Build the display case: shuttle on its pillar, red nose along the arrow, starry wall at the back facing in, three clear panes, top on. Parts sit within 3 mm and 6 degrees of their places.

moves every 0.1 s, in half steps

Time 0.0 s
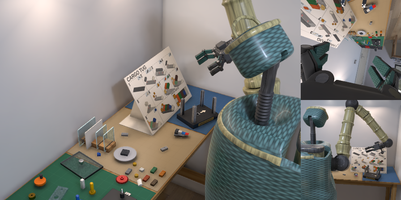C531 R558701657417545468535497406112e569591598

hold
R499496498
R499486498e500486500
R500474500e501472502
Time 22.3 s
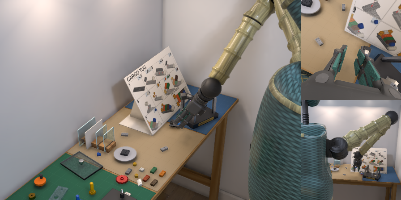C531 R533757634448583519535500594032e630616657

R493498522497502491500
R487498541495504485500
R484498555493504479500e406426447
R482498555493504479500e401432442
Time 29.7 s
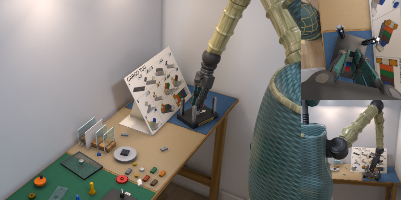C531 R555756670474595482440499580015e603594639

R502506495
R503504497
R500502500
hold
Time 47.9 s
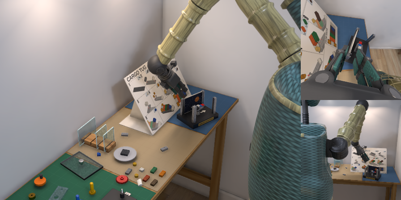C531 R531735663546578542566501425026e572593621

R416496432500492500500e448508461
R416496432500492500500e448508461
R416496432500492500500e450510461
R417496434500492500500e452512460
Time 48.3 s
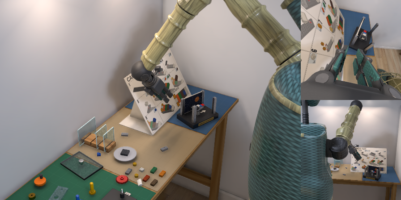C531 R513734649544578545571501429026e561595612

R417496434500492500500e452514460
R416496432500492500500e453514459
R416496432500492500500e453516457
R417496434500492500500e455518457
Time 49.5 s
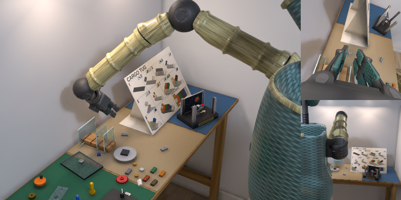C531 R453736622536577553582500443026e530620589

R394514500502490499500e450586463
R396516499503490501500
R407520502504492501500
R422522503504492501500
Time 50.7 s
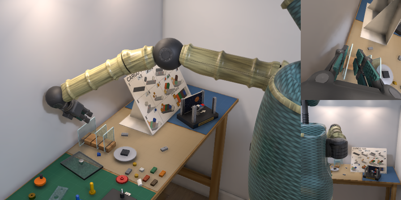C531 R426743623533575557586501449026e516651578

R505526509
R508532510503500501500
R505534509
R501530504
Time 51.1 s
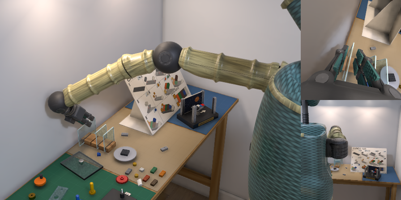C531 R427750625532575558586502449026e516655579

R500524500
R502516499
R502506499
hold
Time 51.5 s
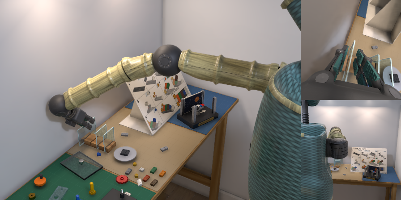C531 R427753625532575558586502449026e516658579

R499498498500500500474
hold
R500500500
hold
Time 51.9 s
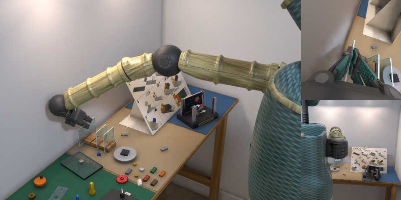C531 R427753625532575558586502449002e516658579

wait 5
R503500501
hold
hold
hold
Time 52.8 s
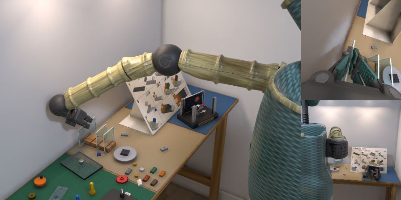C531 R428753625532575558586502449002e516658579

R500494500
R500482500
R500456500
R502434499e506446498
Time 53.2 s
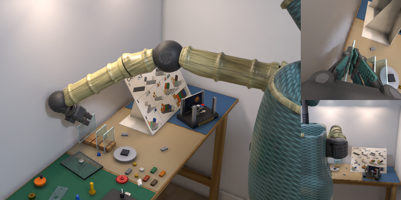C531 R428747625532575558586502450002e517654580

R510418498e508428499
R520414497500502500500
R544424499500504500500
R570442498499506498500
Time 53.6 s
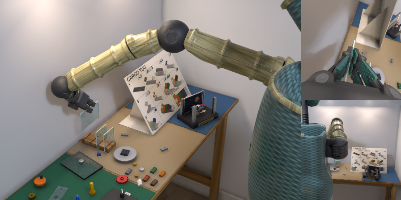C531 R435731625533575558586503449002e521636581

R589456498499508498500
R599464496497510499500e549400525
R603466497497510499500
R603466497499510498500
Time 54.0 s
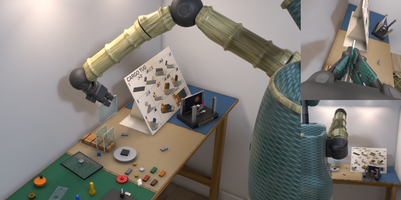C531 R453724624535575556583502444002e531614587

R603466497499510498500
R604466499500510500500e557424516
R604472505500508500500e556430514
R602478512499508498500e554442519
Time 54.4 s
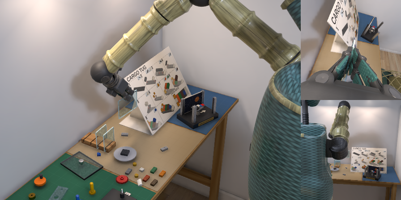C531 R475717624538575554580503440002e543597590

R600488524499510498500e553454528
R598498537499510498500e550464533
R598504543499510498500e551470535
R597504544500510500500e551472535
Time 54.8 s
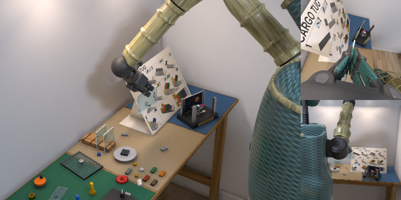C531 R499716632542575551575502434002e555588597

R597504544500510500500e551476535
R597504544500508500500e553476534
R597506544499508498500e552480532
R597504544499510498500e551480530
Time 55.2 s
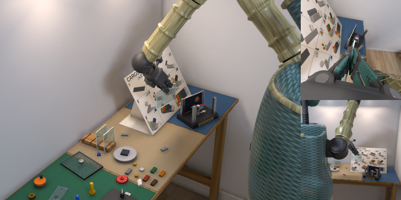C531 R519718642545575548571502430002e566583604

R597504544500510500500
R597502544500508500500
R598504543500508500500
R597502544500508500500
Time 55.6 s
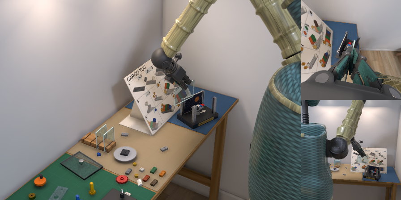C531 R538719651548576545567502426002e579579611

R597504544499508498500e551488524
R594504543501510497500
R581510537502508499500
R568516529500506500500
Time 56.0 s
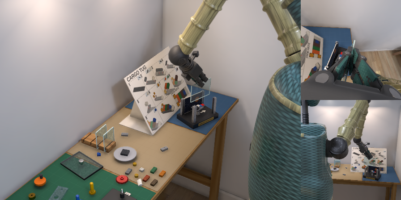C531 R560721661551575542562502421002e590577617

R544516520
R522516509500502500500
R507510502
hold
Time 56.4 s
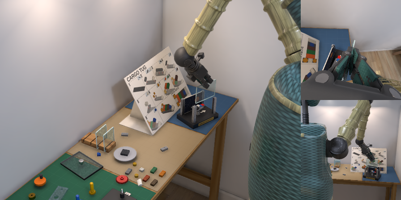C531 R564724663551575541561502421002e592578620

hold
hold
hold
hold
R497498499
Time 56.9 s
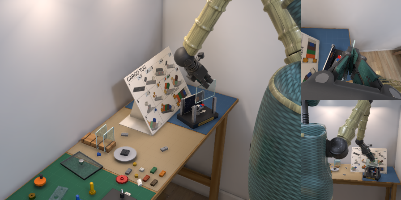C531 R564724663551575541561502421002e592578620

hold
R499498498
hold
R499498498
hold
R499502498
R499508498
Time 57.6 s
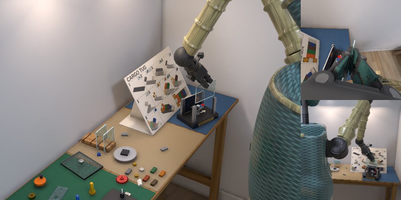C531 R564724663551576541561502421002e592578620

R499512498502500499500
R500516500
R501524497
R501534497
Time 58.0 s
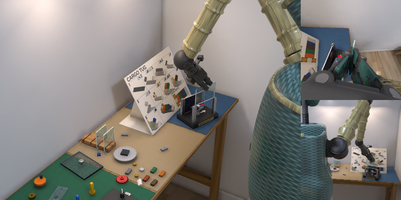C531 R564728662552575542561502421002e589580621

R500544500
R500556500
R499564498
R499564498500500500500e459546515
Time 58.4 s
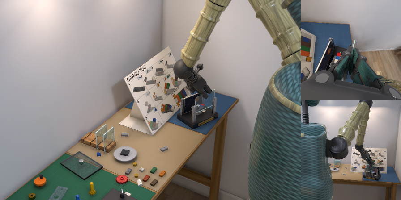C531 R564740663552575542561502420002e582588624

R500554500e464540511
R500542500e476532509
R499528498
R499516498
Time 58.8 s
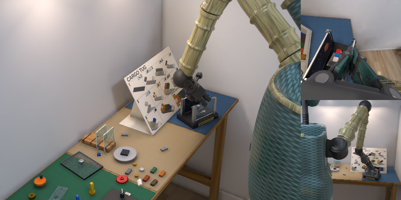C531 R564750663552575542561502420002e576596626

R499508498
hold
R500504500
hold
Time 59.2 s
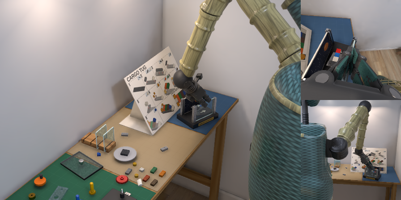C531 R564750663552575542561502420002e576596626

hold
R500504500500500500520
hold
hold
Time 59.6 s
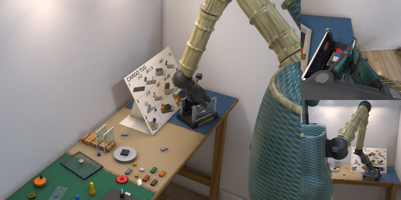C531 R564751663552575542561502421016e576597626

hold
R501498497
hold
R499490498
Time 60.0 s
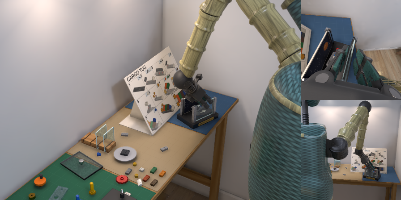C531 R564751663552575542561502421026e576597626

R500476500
R495456498
R485438493
R463440481500498500500
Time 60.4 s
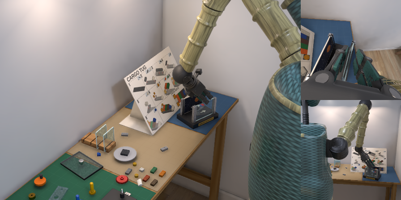C531 R562742662552575542561502421026e580590624

R437456472500494500500
R415476465498492501500
R404486462500492500500e451504469
R398492460500490500500e443510465
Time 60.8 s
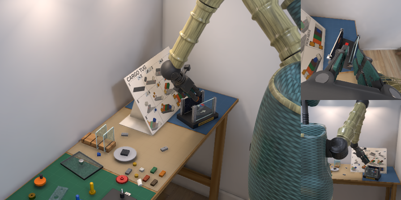C531 R549736656549575543564502423026e575588618

R397492456498490501500e447512466
R399492456498490501500
R400492457498490501500
R400494457498490501500
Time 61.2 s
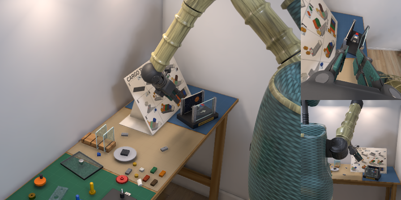C531 R524733646546576547570501429026e564591611

R398494458501490502500
R398496458501490502500
R400500457500490500500e447526466
R400504459499490503500e447530464
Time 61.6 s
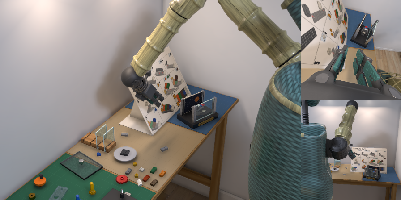C531 R502732637542576550575501434026e553596604

R400510457499490503500
R400512457500490500500
R398514460500490500500
R398514460499490503500
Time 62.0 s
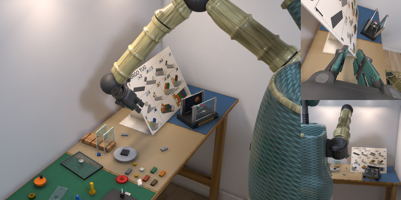C531 R483734629539576552579501438026e541606597

R400514459501490502500e450548461
R400514457501490502500e448552455
R400514457501490502500e450556456
R405516462501490502500e456558461
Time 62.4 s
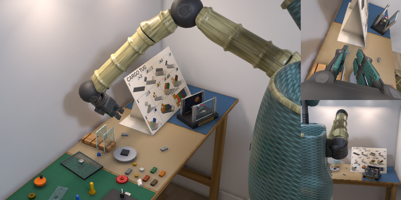C531 R458737618535577554583501445026e530617589

R416518467500490500500e460560466
R435520474500492500500e468550471
R460518485
R483514493501498502500
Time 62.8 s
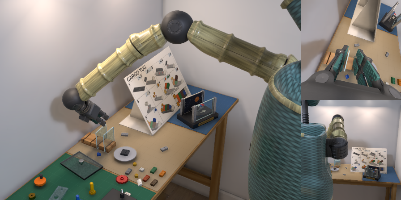C531 R445741613533576555586501448026e523629582

hold
hold
hold
hold
